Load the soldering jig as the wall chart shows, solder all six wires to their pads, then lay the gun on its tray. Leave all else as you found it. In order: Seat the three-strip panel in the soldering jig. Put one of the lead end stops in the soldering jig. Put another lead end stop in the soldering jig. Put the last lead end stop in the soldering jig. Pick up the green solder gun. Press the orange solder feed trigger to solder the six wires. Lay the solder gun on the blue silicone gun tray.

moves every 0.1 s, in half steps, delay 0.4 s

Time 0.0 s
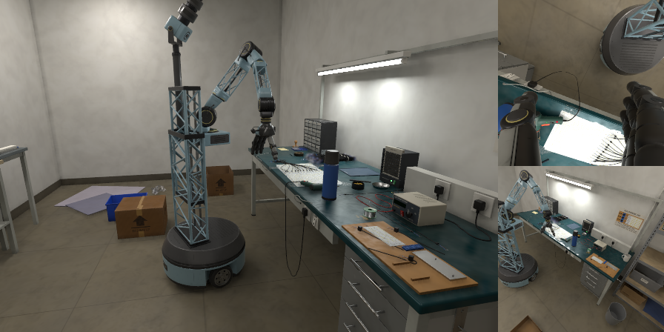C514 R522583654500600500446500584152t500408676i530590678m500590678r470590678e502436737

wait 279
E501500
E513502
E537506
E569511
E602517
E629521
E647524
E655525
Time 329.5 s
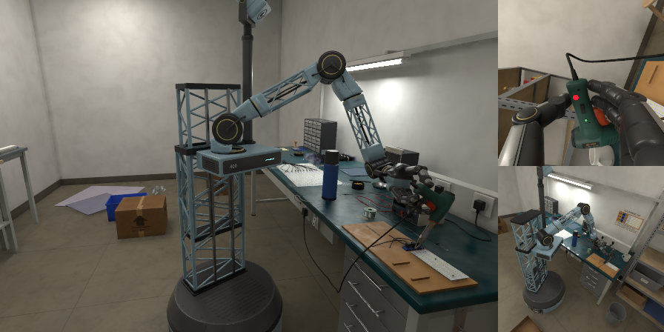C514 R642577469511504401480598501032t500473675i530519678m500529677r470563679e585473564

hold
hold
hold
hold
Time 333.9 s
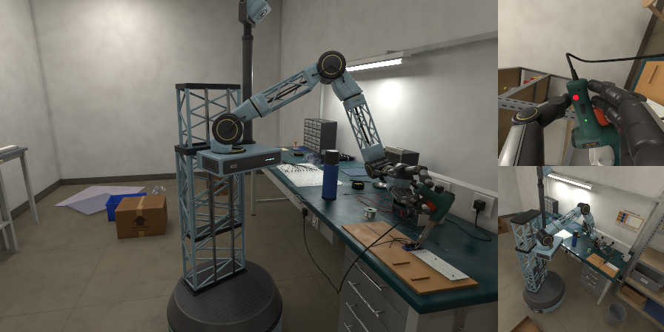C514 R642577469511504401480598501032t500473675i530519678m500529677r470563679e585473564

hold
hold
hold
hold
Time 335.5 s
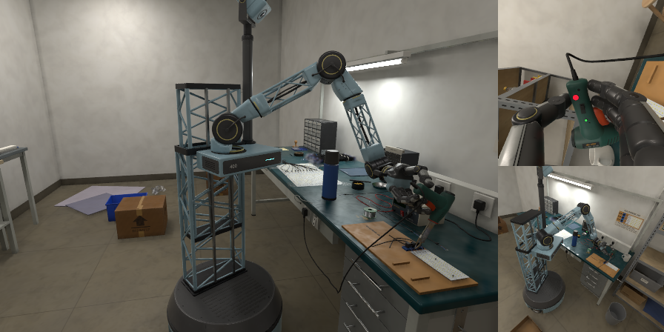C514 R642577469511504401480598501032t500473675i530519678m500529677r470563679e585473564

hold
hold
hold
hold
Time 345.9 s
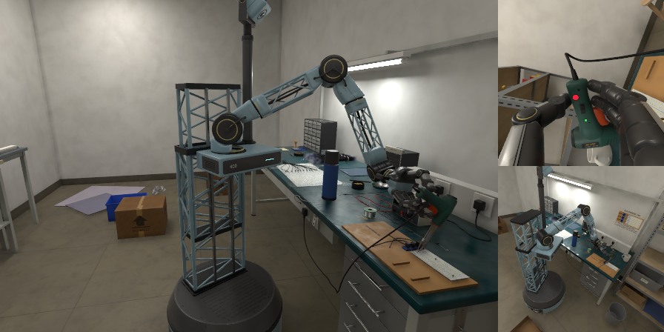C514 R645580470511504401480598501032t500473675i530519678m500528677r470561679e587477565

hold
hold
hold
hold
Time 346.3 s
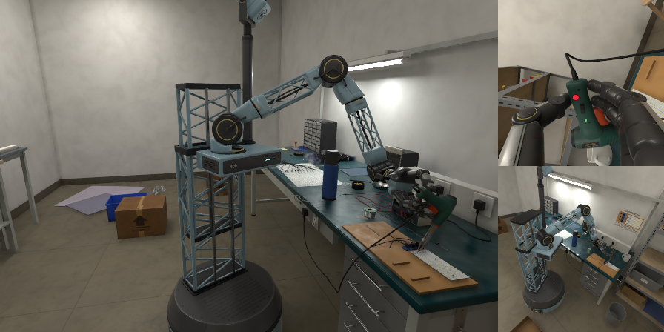C514 R645580470511504401480598501032t500473675i530519678m500528677r470561679e587477565

hold
R499496498
R499492498
R499490498
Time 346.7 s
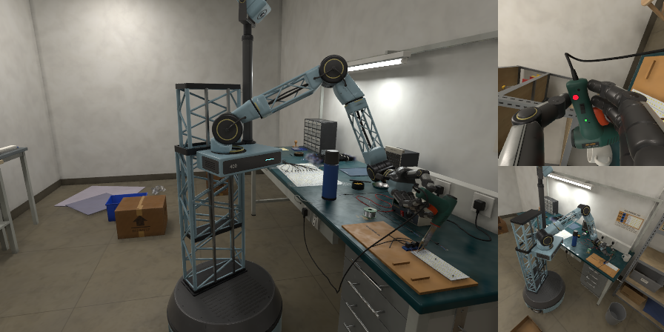C514 R645580470511504401480598501032t500473675i530519678m500528677r470561679e587477565

R498490499
hold
R499498498
R499504498
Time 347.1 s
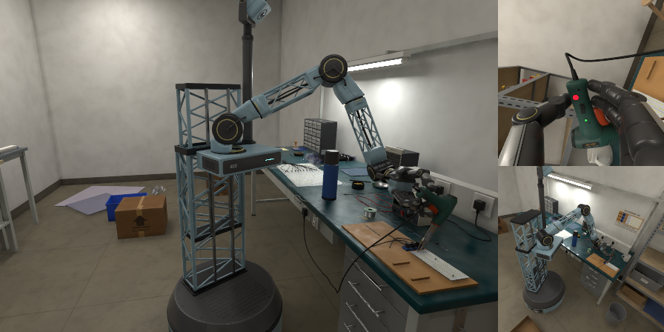C514 R645579470511504401480598502032t500473675i530519678m500529677r470561679e586476565

R499508498
R499508498
R500506500
R498504501
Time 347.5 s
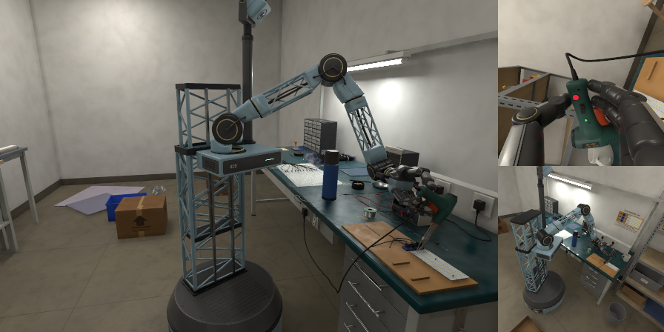C514 R645579469511504401480598502032t500473675i530519678m500529677r470561679e586476565

hold
hold
hold
R500502500
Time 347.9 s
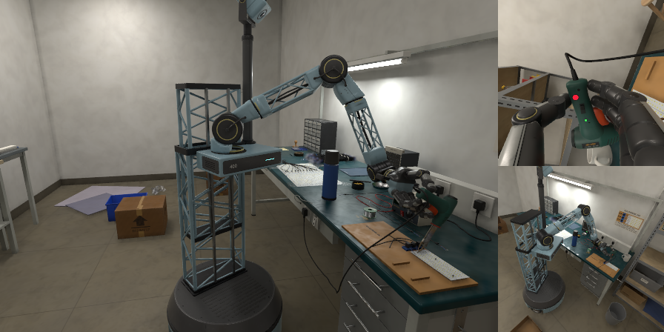C514 R645580469511504401480598501032t500473675i530519677m500528677r470561679e587477565

hold
hold
hold
hold
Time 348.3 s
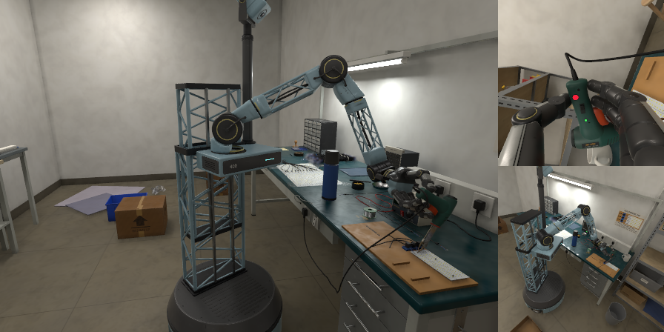C514 R645580469511504401480598501032t500473675i530519677m500528677r470561679e587477565

hold
hold
hold
hold
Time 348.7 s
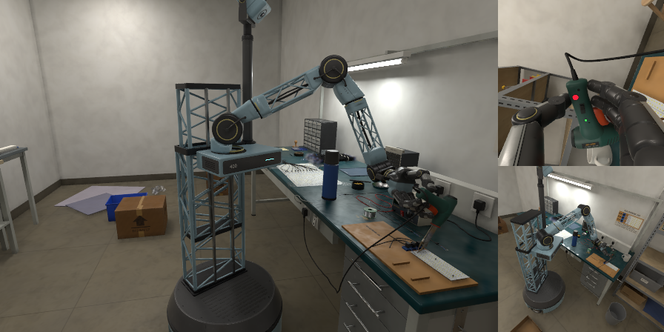C514 R645580469511504401480598501032t500473675i530519677m500528677r470561679e587477565

hold
hold
hold
hold
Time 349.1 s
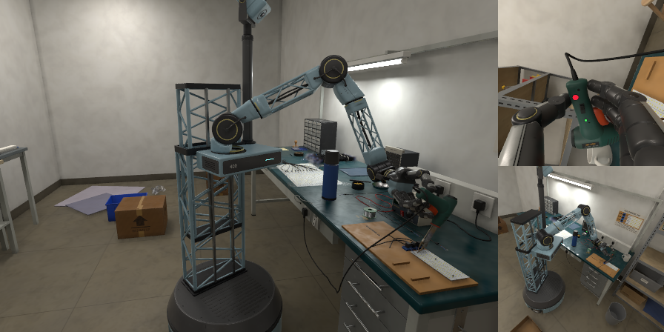C514 R645580469511504401480598501032t500473675i530519677m500528677r470561679e587477565

hold
hold
hold
hold
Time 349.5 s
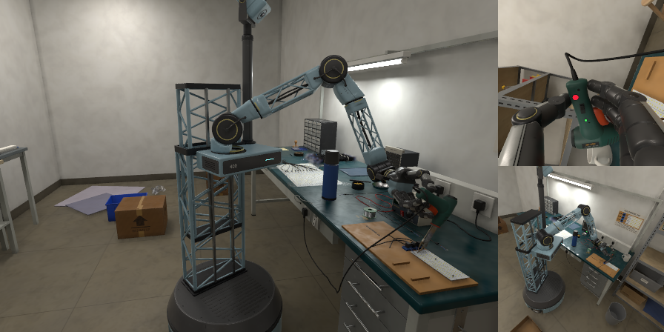C514 R645580469511504401480598501032t500473675i530519677m500528677r470561679e587477565

hold
hold
hold
hold
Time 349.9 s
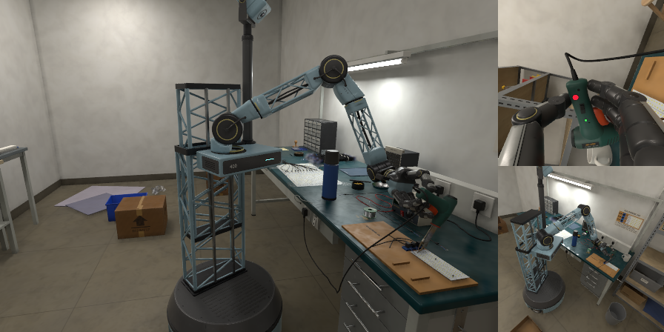C514 R645580469511504401480598501032t500473675i530519677m500528677r470561679e587477565

R500496500
R500492500
R502490501
R506490500
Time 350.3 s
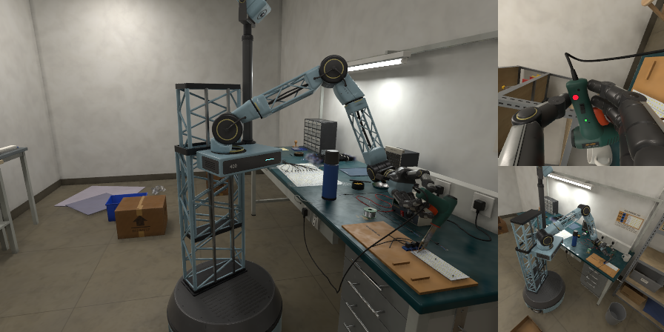C514 R645580469511504401480598501032t500473675i530519677m500528677r470561679e587477565

R511494501
R513498502
R509504504
R504508501
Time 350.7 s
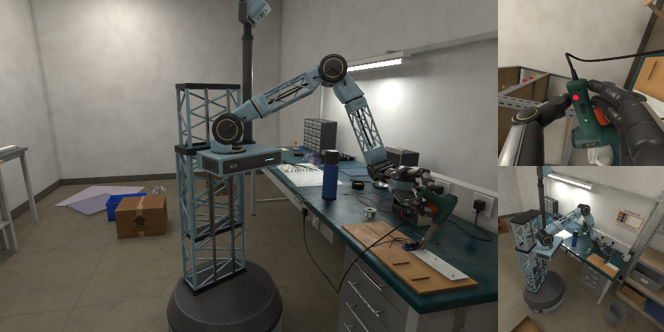C514 R646579469511504401480598502032t500473675i530519678m500529677r470561679e586476565

R500510500
R500506500
R500502500
hold
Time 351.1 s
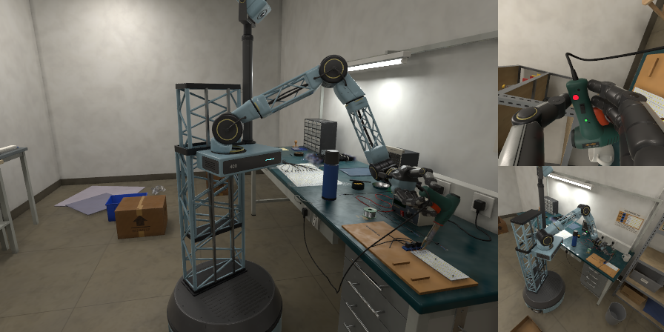C514 R648580470511504401480598502032t500473675i530519678m500529677r470561679e587478565

hold
R498502501
hold
hold
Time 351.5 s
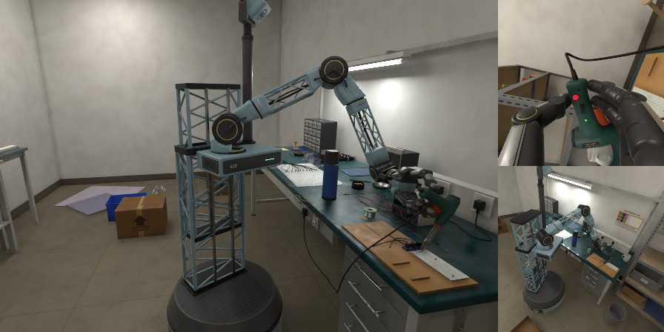C514 R648580470511504401480598501032t500473675i530519677m500528677r470561679e588478565

hold
hold
hold
hold
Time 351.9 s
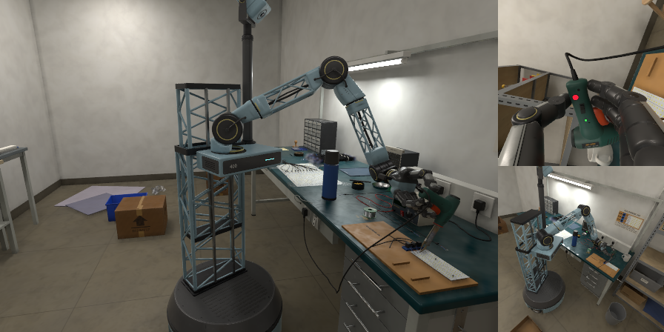C514 R648580470511504401480598501032t500473675i530519677m500528677r470561679e587478565

hold
hold
hold
hold
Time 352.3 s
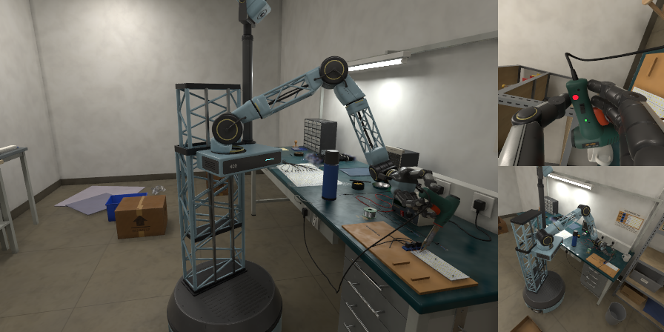C514 R648580470511504401480598501032t500473675i530519677m500528677r470561679e588478565

hold
hold
hold
Rr500491499
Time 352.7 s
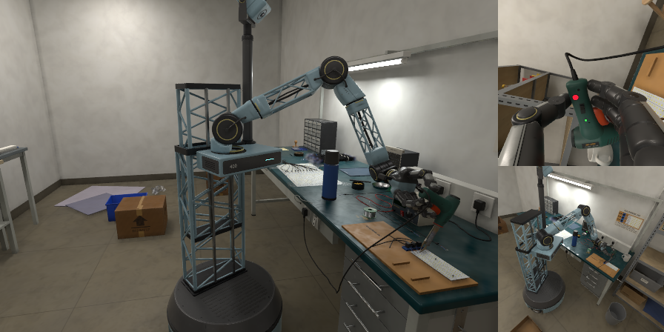C514 R648580470511504401480598501032t500473675i530519677m500528677r470561679e588478565

hold
Rr500489499
Rr500486499
Rr500484499
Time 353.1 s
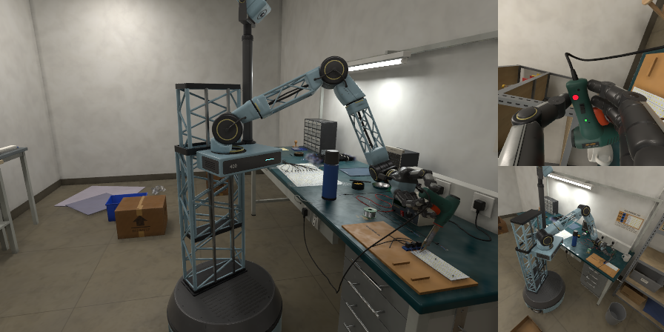C514 R648580470511504401480598501032t500473675i530519677m500528677r470560679e588478565

Rr500485499
hold
hold
hold
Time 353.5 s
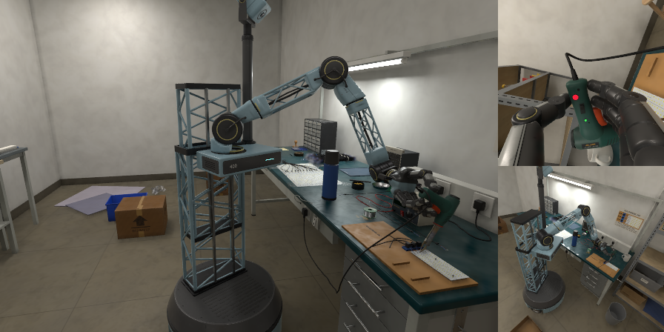C514 R648581470511503401480598501032t500473675i530519677m500528677r470553678e588479565

hold
hold
hold
hold
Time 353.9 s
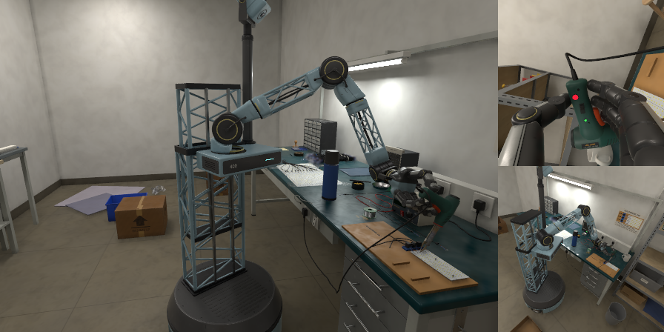C514 R648581470511503401479598501032t500472676i530519677m500528677r470550678e588479565

hold
Rr500511500
Rr500516499
Rr500516499
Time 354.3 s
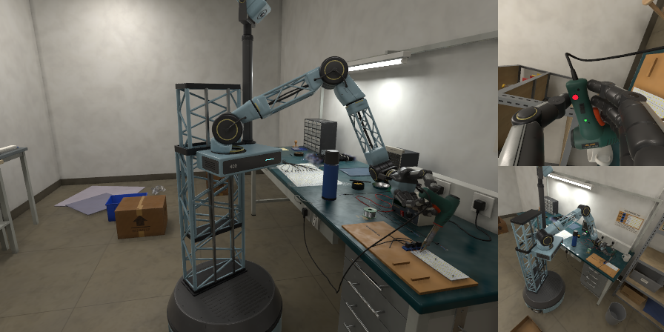C514 R648581470511503401479598501032t500472676i530519677m500528677r470550678e588479565

Rr500514498
Rr500501500
Rr500494501
Rr500491501
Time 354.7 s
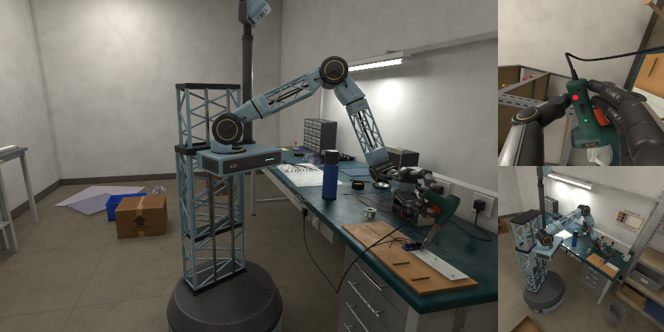C514 R648580470511503401480598501032t500473675i530519677m500528677r470564677e588479565

hold
hold
hold
hold
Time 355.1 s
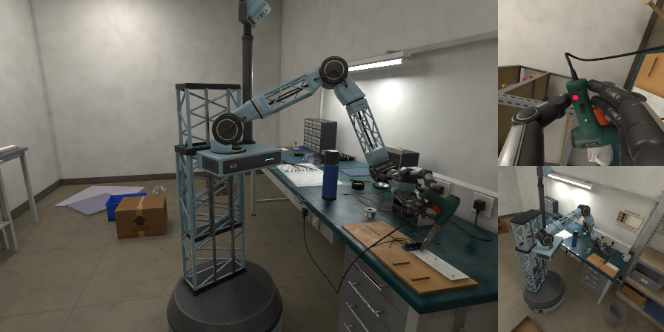C514 R648580470511504401480598501032t500473675i530519677m500528677r470564678e588479565

hold
hold
hold
hold
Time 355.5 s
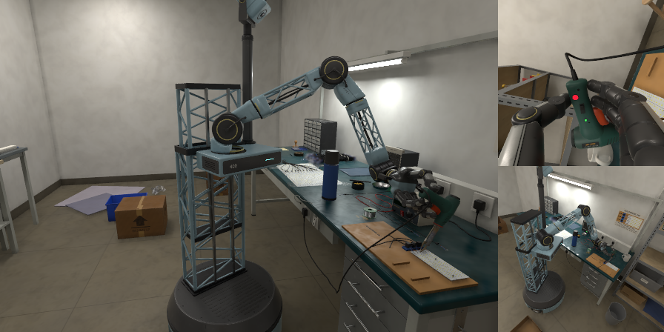C514 R648580470511504401480598501032t500473675i530519677m500528677r470562678e588479565

hold
hold
hold
hold
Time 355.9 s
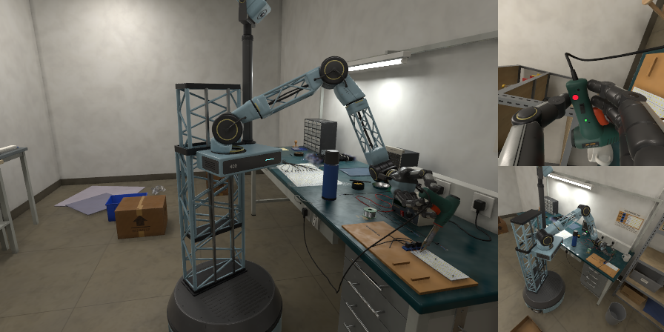C514 R648580470511504401480598501032t500473675i530519677m500528677r470562678e588479565

hold
hold
hold
R500496500
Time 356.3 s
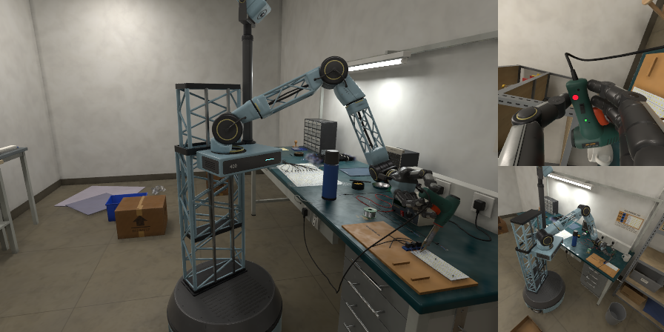C514 R648580470511504401480598501032t500473675i530519677m500528677r470562678e588479565

R500492500
R504488501
R506488500
R511494501
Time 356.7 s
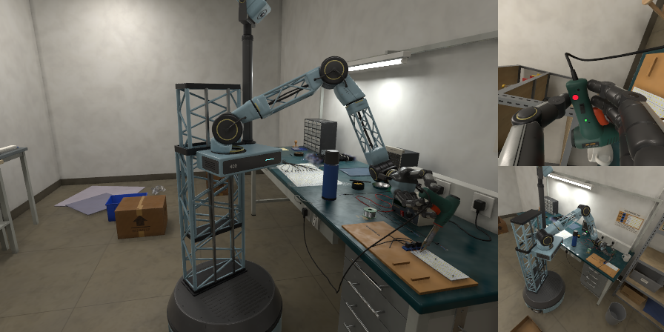C514 R648580470511504401480598501032t500473675i530519677m500528677r470562678e587478565

R513500502
R509506504
R502508501
R500508500
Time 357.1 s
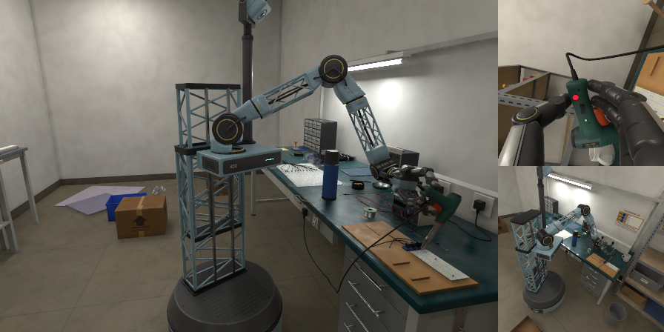C514 R649579470511504401480598502032t500473675i530519677m500528677r470562678e587477565

R500506500
hold
hold
hold
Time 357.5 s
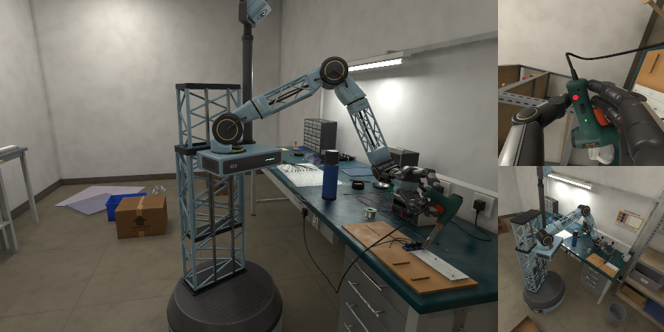C514 R650580470511504401480598502032t500473675i530519677m500528677r470562678e588479565

hold
hold
hold
hold
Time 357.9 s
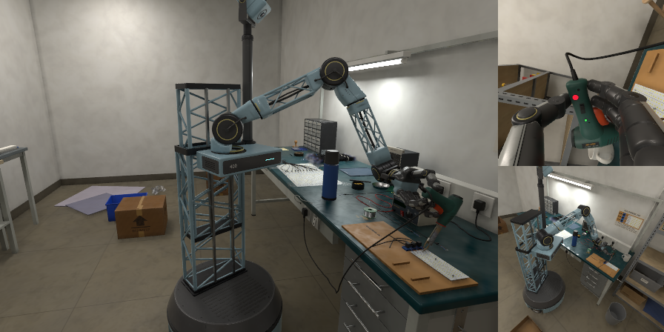C514 R651580470511504401480598501032t500473675i530519677m500528677r470562678e588480565

hold
hold
hold
hold
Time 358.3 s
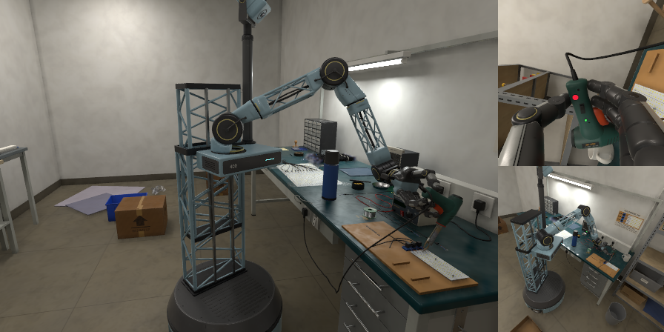C514 R651580470511504401480598501032t500473675i530519677m500528677r470562678e588480565

hold
hold
hold
hold
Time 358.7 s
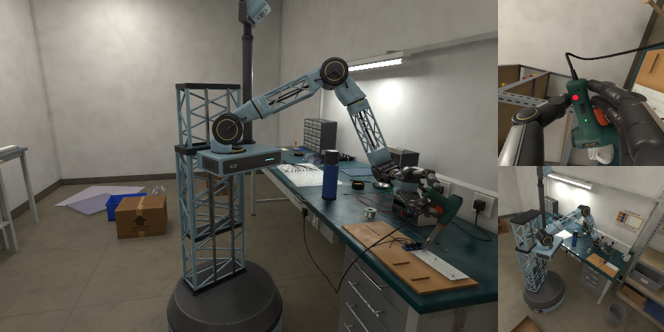C514 R651580470511504401480598501032t500473675i530519677m500528677r470562678e588480565

hold
Rr500491500
hold
Rr500489501
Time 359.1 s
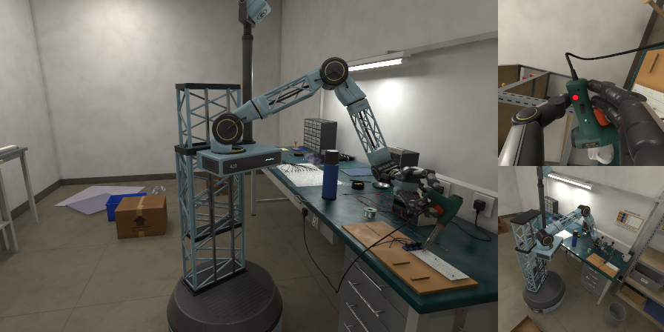C514 R651580470511504401480598501032t500473675i530519677m500528677r470562678e588480565

Rr500486500
Rr500485500
Rr500484499
hold
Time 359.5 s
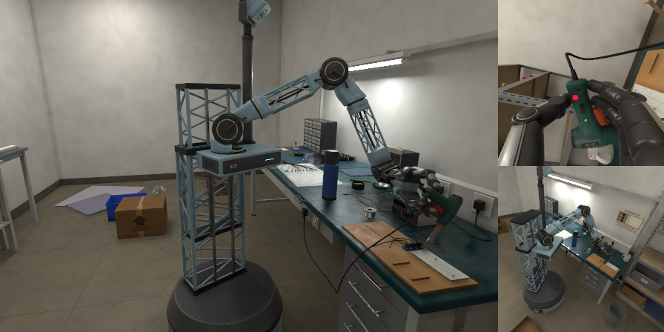C514 R650580470511504401480598501032t500472676i530519677m500528677r470558678e588480565

hold
hold
hold
hold
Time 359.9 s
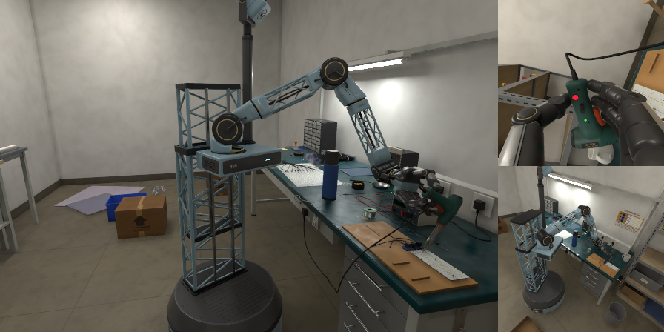C514 R650581470511504401479598501032t500472676i530519677m500528677r470550678e588480565

hold
hold
hold
Rr500512500
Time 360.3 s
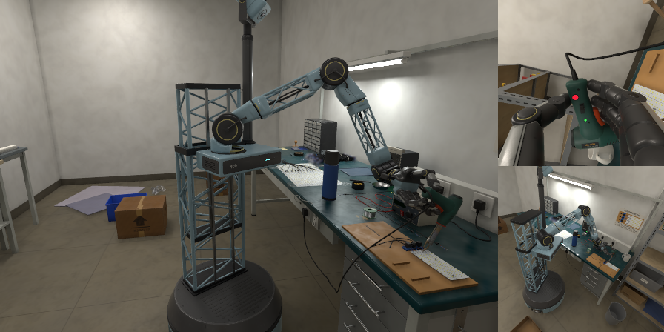C514 R650581470511504401479598501032t500472676i530519677m500528677r470550678e588480565

Rr500516499
Rr500516499
Rr500514498
Rr500501500
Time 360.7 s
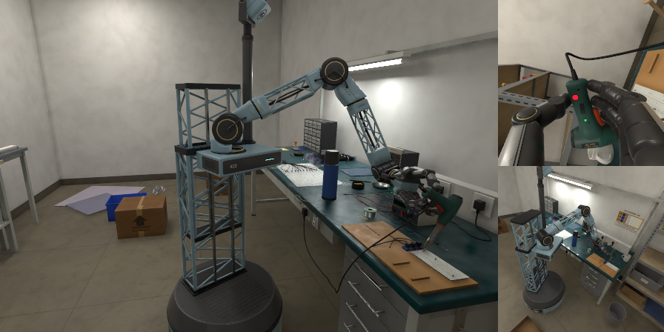C514 R650581470511504401479598501032t500472676i530519677m500528677r470552678e588480565

Rr500494501
hold
hold
hold
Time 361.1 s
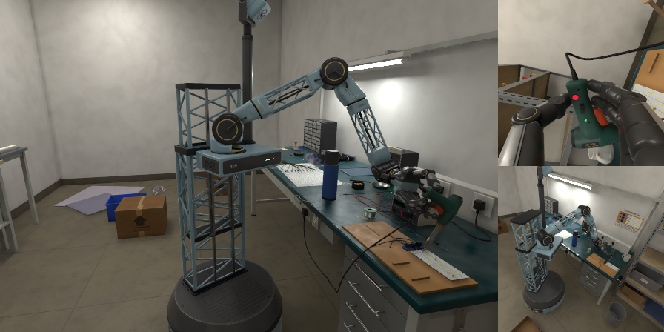C514 R651580470511504401480598501032t500473676i530519677m500528677r470570677e588480565

hold
hold
hold
hold
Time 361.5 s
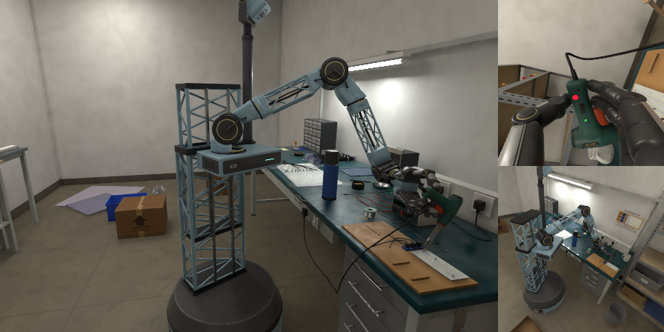C514 R651580470511504401480598501032t500473676i530519677m500528677r470563678e588480565

hold
hold
hold
hold
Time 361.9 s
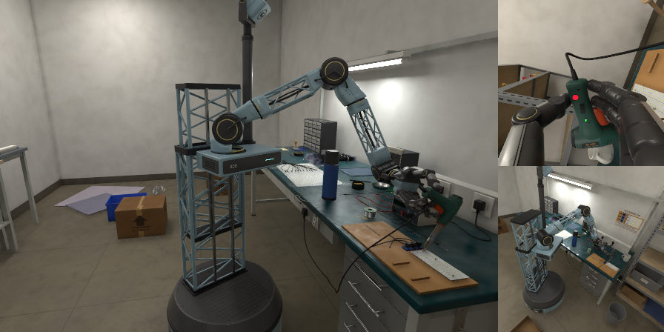C514 R651580470511504401480598501032t500473676i530519677m500528677r470562678e588480565

hold
hold
hold
hold
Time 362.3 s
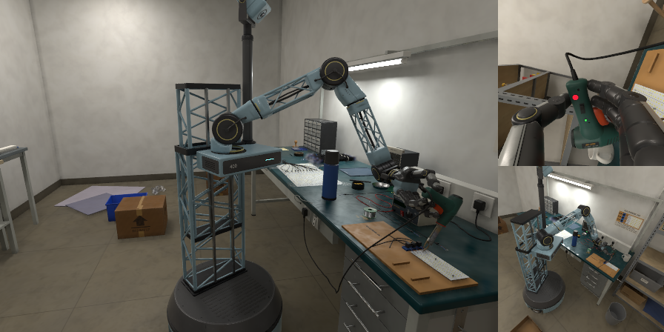C514 R651580470511504401480598501032t500473676i530519677m500528677r470562678e588480565

hold
hold
R499496498
R500492500
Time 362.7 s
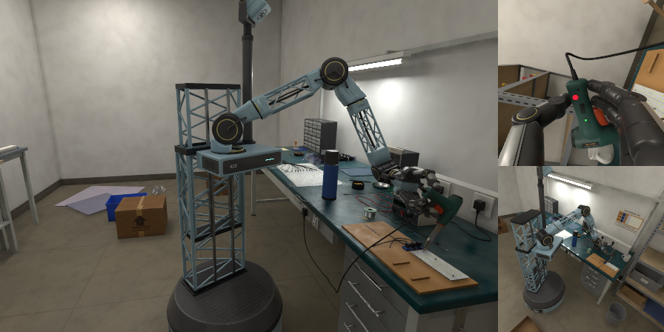C514 R651580470511504401480598501032t500473676i530519677m500528677r470562678e588480565

R504490501
R509488502
R511492501
R511498501
